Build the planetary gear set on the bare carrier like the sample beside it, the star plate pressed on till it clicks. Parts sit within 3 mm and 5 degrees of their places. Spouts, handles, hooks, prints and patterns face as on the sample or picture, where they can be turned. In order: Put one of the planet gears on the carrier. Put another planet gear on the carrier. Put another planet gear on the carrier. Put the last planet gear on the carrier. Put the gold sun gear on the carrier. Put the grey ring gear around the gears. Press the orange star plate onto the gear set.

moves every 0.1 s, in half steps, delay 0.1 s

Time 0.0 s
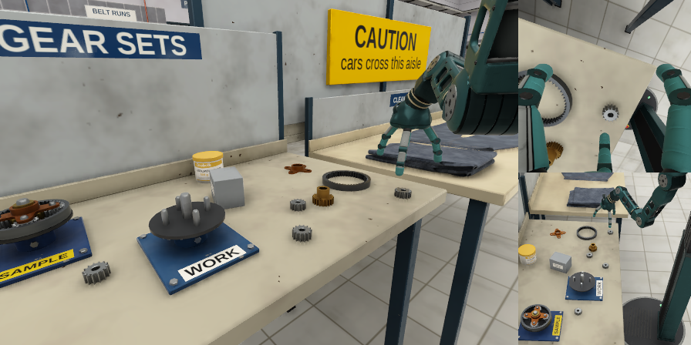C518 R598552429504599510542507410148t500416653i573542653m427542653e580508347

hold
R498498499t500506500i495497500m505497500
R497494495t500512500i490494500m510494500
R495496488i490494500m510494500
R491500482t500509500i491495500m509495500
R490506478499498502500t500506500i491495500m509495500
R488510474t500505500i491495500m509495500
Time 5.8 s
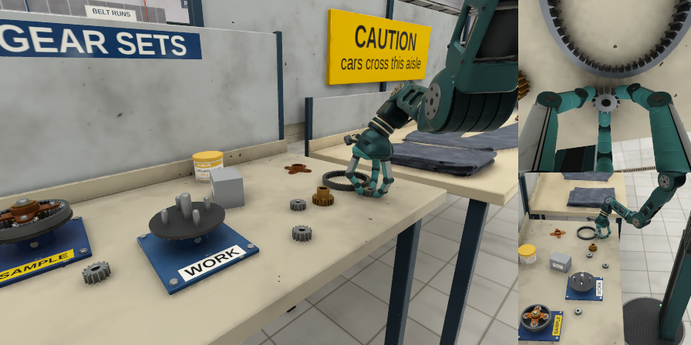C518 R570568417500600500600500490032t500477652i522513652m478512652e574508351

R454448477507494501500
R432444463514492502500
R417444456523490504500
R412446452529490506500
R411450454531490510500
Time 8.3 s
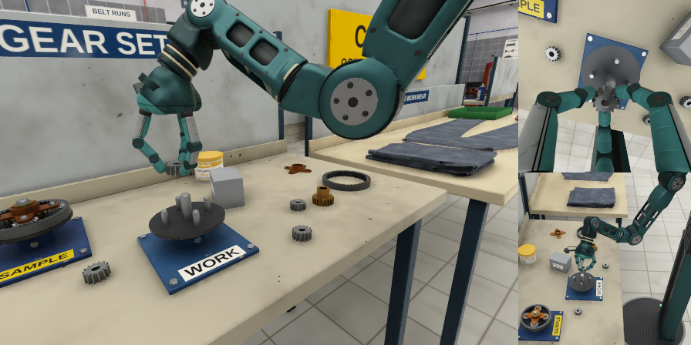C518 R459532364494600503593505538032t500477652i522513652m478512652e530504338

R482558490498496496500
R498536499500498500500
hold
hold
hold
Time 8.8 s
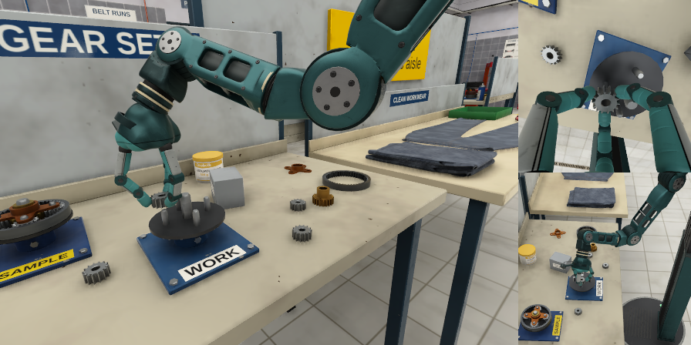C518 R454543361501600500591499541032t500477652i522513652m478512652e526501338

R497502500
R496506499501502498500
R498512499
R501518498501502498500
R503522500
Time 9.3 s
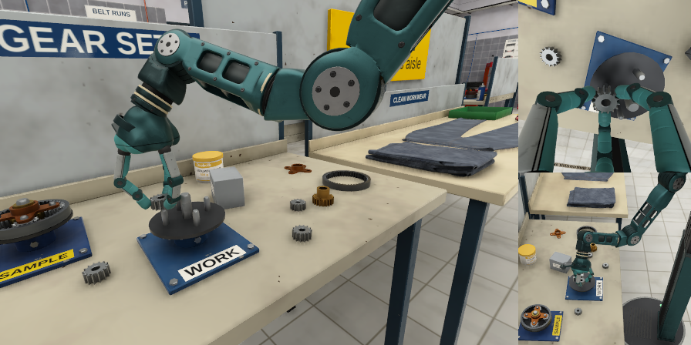C518 R453545361501600501592499540032t500477652i522513652m478512652e526501337

R500522500t500507497i489494495m510495495
R500522500t500502499i496498499m504498499
R500522500t500499500i501500500m499500500
R500520500
R500518500
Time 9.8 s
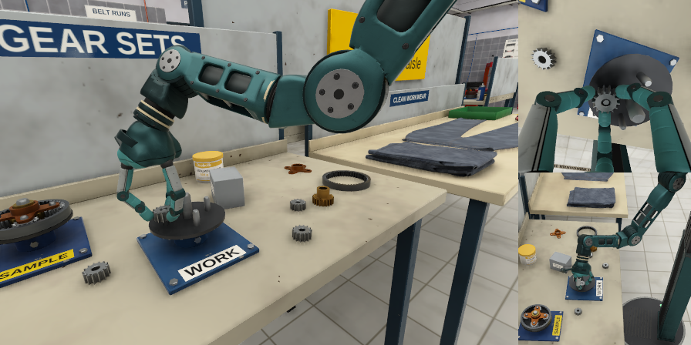C518 R453551361501600501592498540034t500476652i523513652m478513652e527502337

R500512500t500499500i500500499m500500499
Rt500496500i503502500m497502500
Rt500495500i504502500m496502500
Rt500497500
Rt500498500i501501500
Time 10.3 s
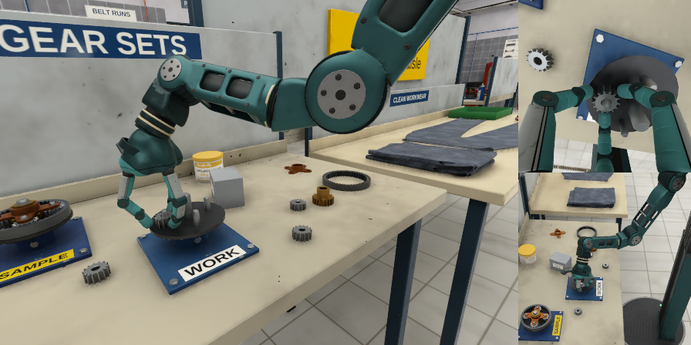C518 R453554360501600501592498540041t500472652i526515652m475514652e527502337

Rt500499500
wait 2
R500476500
R502450501t500497500i503502500m498501500
R510424506502502507500t500496500m497502500
R521414512504504514500
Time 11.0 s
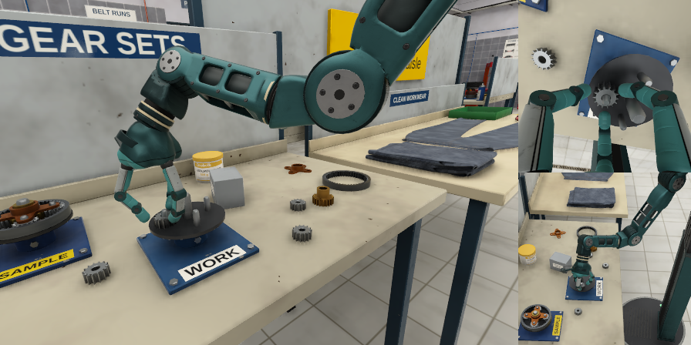C518 R453549360501600501592499540045t500469652i527516652m473516652e527502337

R543422520509506523500
R562442529512506529500
R581466531514506530500
R591484532515506526500
R599502528513508516500
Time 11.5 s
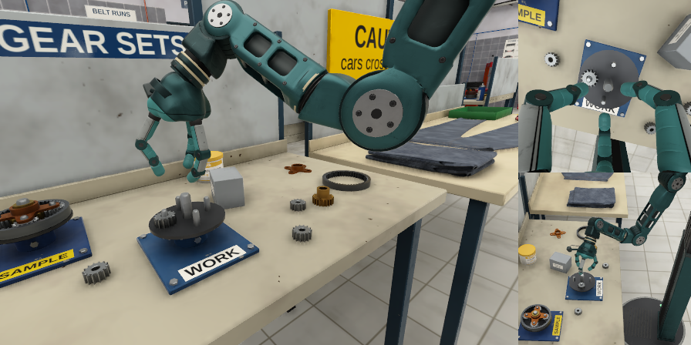C518 R465532367480598510592515536052t500466652i530517652m470517652e540509334

R600516524509508508500
R600528518504508501500
R598536511501510496500
R594542503498510490500
R592548496493508486500
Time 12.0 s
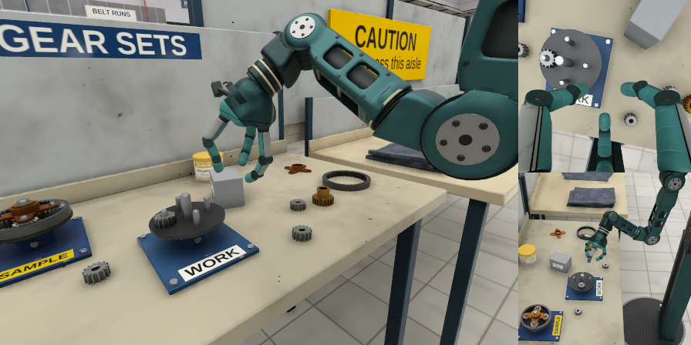C518 R490536372474595518593520530052t500466652i530517652m470517652e560515323

R585554493485508480500
R576560491481508473500
R566570487479506472500
R556574487480506478500
R539568491484506484500
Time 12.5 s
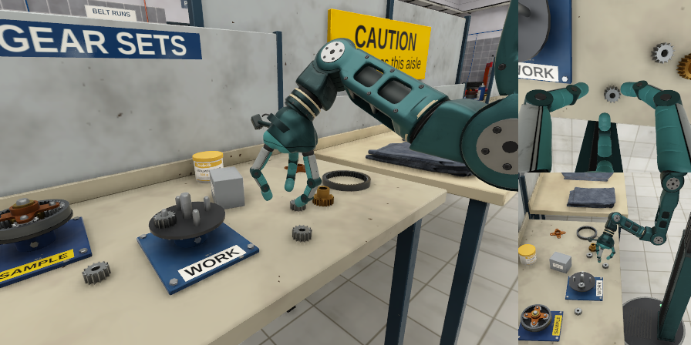C518 R512550370492599507597506523052t500466652i530517652m470517652e567515317

R522554495492504491500
R508530496
R501512498
hold
hold
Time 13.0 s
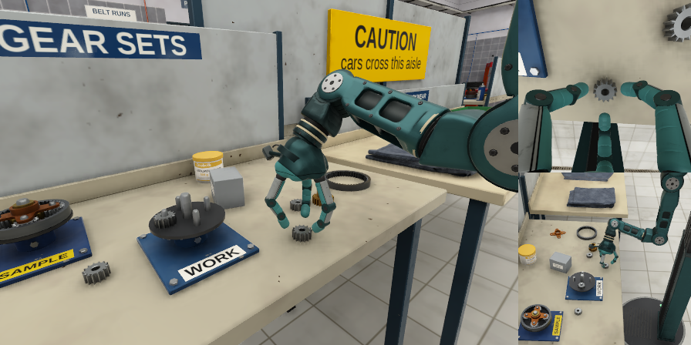C518 R518562368500600500598500519052t500466652i530517652m470517652e567515315

hold
hold
R500510500500490500500
R500520500500482500500t500506499i491495498m509495498
R498528499500478500500t500501500i499499500m501499500
R498526499500482500500t500504499i494497499m506497499
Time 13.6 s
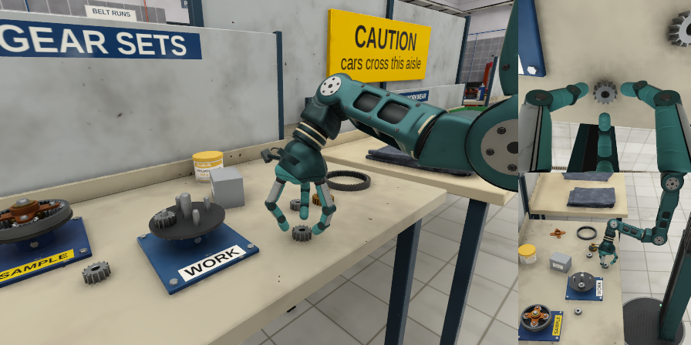C518 R517564368500600500597500526050t500467652i529516652m471517652e567515316

R500516500500488500500t500514496i484491494m516491494
R500506500t500502500i497498500m503498500
Rt500497502i505503502m496503502
Rt500500501i497498500m503498500
Rt500516494i479488490m521488490
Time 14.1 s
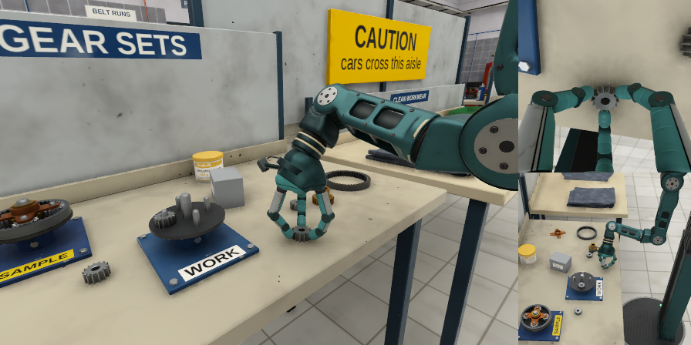C518 R517567368500600500594500534038t500472651i523513651m477513651e566515317

Rt500530485i464479476m535480476
Rt500529483i463479472m537479472
R500496500t500524487i466481476m534481476
R496476499502502501500t500522488i469482478m531482479
R488454498503502505500t500521490i470483480m530483481
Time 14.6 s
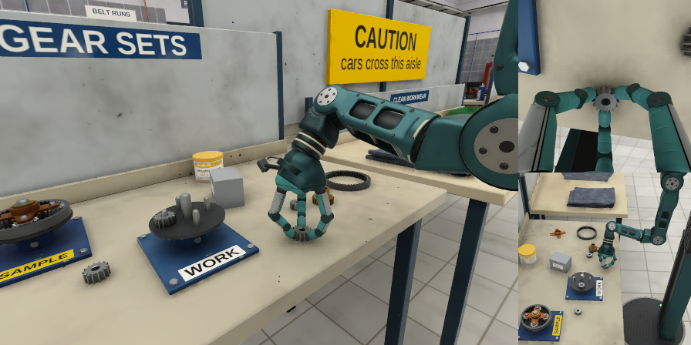C518 R517568368500600500594500534030t500477650i521512651m479512650e566515317

R470440493510504513500t500520490i470483481m529483481
R451436487517506520500i471484481
R433440483519506524500t500519491i471484482m529484483
R423444483513508524500i471484482m528485483
R413452482504508517500i472485482m528485483
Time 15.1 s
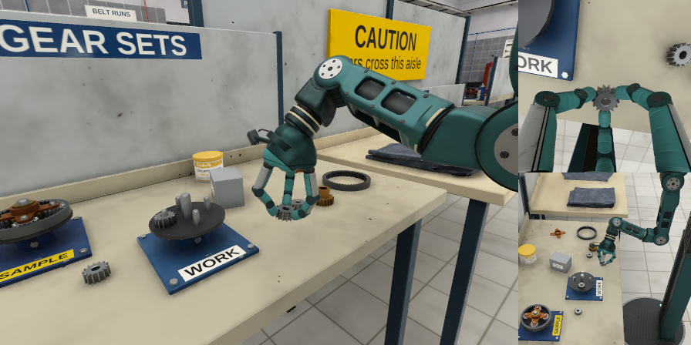C518 R509555367490599509595507531031t500477650i521512651m479512651e569515314

R406456484498508509500
R404462484491508498500t500518491i472485483m528485483
R405468483485508487500
R406478484481506479500i472485483m528485483
R414486485484506476500i472486483m528486483
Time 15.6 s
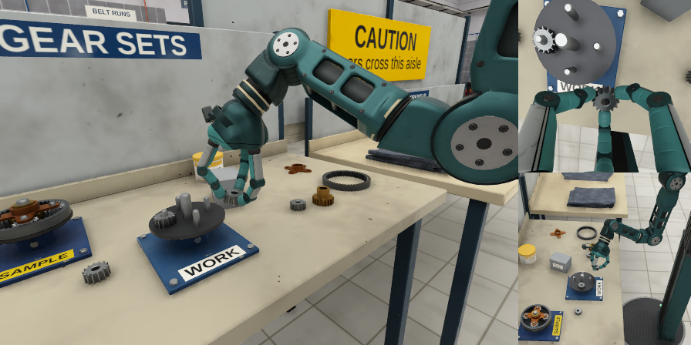C518 R484543362485599509596512524031t500477650i521512651m479512651e557514324

R432500487488504480500i472486483m528486483
R454512490493504489500t500518492i472486483m528486483
R478512495498502496500i472486483m528486483
R496504499500500500500i472486483m528486483
Ri472486483m528486483
